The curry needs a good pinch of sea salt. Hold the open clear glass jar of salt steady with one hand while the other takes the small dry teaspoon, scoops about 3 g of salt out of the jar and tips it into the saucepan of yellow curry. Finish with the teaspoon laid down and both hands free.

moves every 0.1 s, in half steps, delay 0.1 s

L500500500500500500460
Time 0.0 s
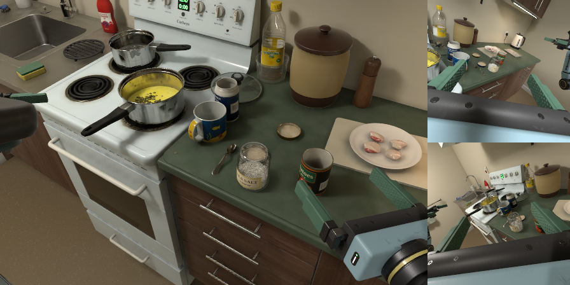C543 R537593328470507595595514529110e536655247 L403607393599507515515490402110e334667349

R498508505 L508504503499498503460
R496518515499500498500 L521508507496496506460
R492538533499502498500 L545516513495490512460
R487560549500502496500 L570526519491484518460
R481576561499502494500 L585534522487480522460
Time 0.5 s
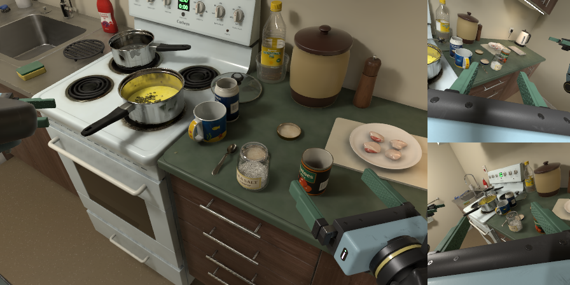C543 R535598333470507595595513528110e534657248 L410610395597514519521488403063e333665351

R481580565497502495500 L591536526486478525472e502454557
R482582567497504495500 L592536528486478525500e522450570
R482584567499504494500 L593536525486478525500e542452575
R480584566499502494500 L591538526486476525500e569462575
R480582566499502494500 L591536526486476525500e595472569
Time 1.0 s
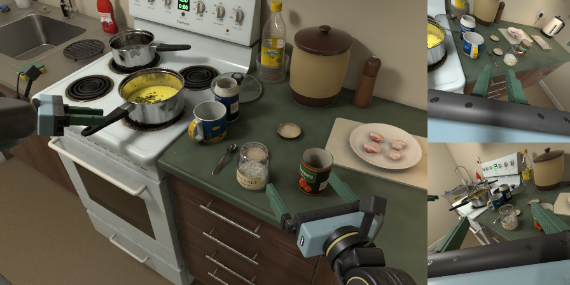C543 R530620350473510596596508526110e524668251 L435620401586539533542484411028e336653367

R482582567497502495500 L591536526486478525500e613478560
R481582565497504495500 L593536525486478525500e622480546
R481582565499504494500 L592536523487478527500e625478536
R481582565499502494500 L591534521487478527500
R481584565497502495500 L591536521486478525500
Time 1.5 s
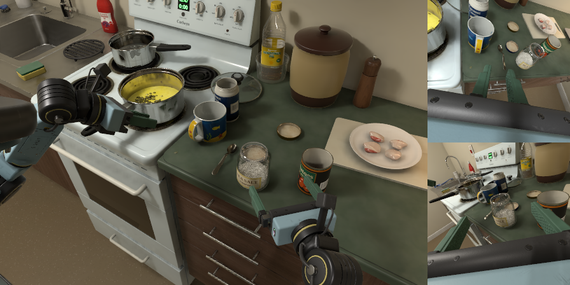C543 R525642368476512596597503524110e513674258 L459630408565563542563486423028e365647381

R481580565498502496500e463512534 L593536520486478525500e610454514
R481574561500502496500 L592536519487478527500e598432516
R482566558 L591534521487478527500e598422509
R488550547 L584540520487480522500e590432497
R492532533 L576548518488482520500e589450482
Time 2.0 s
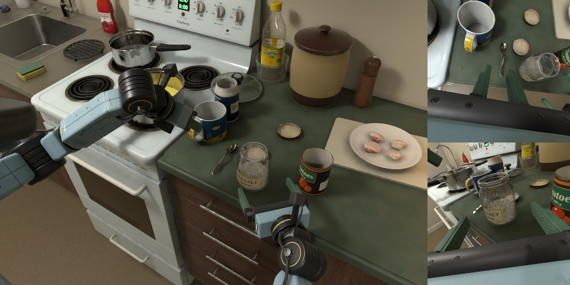C543 R520662386478513597597500522110e503677268 L486641414537582544580496440028e398629384

R497516517 L557560516490486516500
R500506504 L538570512496492509500
L520576508497496504500
L510576506
R500500500 L505562506500500500500
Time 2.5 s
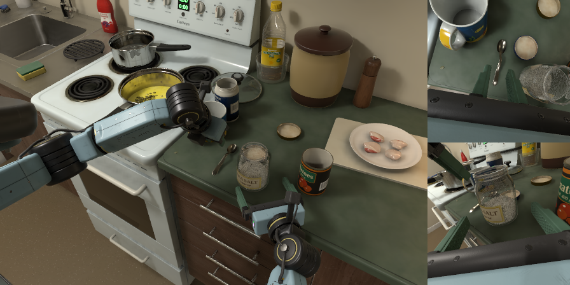C543 R520665388478514597598500522110e503676269 L495659417527587542585500447028e409630379

L503542505
L501522502
hold
hold
hold
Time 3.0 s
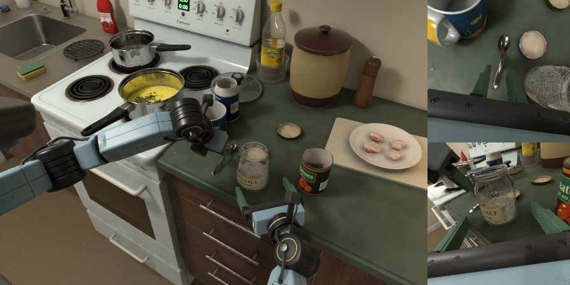C543 R520665388478514597598500522110e503676269 L495665417527587542584500446028e409633378

L499502498496500500500
L500506496490500503500
L497510490482500505500
L495514487475502504500
L495516485469502505500
L494518483467500505500
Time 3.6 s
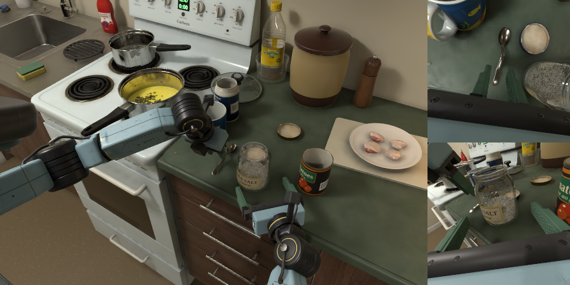C543 R520665388478514597598500522110e503676269 L494668415524593528584494446028e411631377

L494516483470500506500
L494518483470502506500
L495522485471502505500
L495530487475500504500
L496528493486500503500
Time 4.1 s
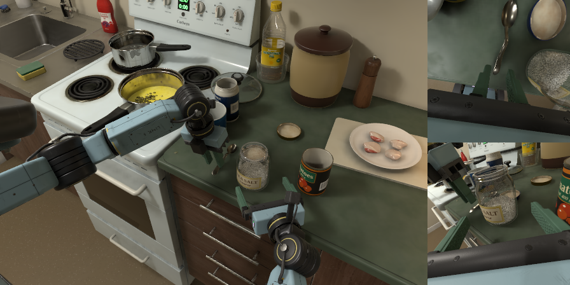C543 R520665388478514597598500522110e503676269 L492673411519598501585484449028e417628375

L499524498
L500518500
L500512500
L500506500
hold
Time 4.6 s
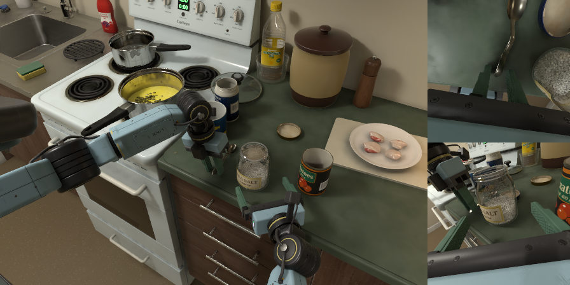C543 R520665388478514597598500522110e503676269 L492678410518598497585483450028e418628374

hold
L500504500500500500472
hold
L500502500
hold
hold
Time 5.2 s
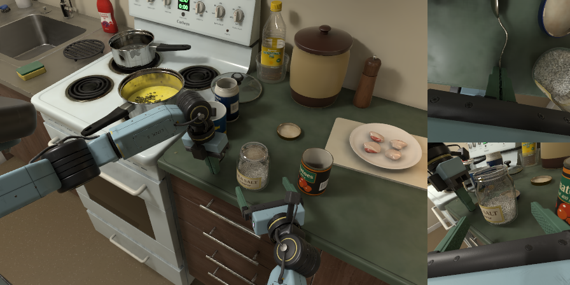C543 R520665388478514597598500522110e503676269 L492678410518598497585483450001e418628374

hold
hold
hold
L501488502
L500472500
L503444496496498497500
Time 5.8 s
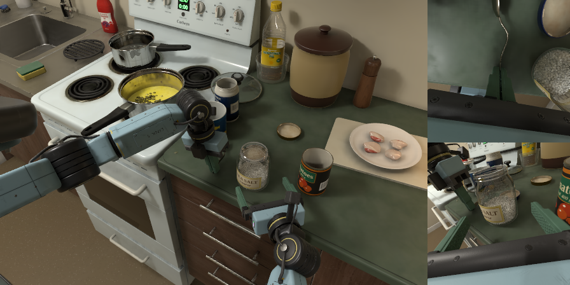C543 R520665388478514597598500522110e503676269 L492675410518598497585483450001e418627374

L504424496493496495500
L509420491483492488500
L514430484474488484500
L518442482471486483500
L520450481470484481500
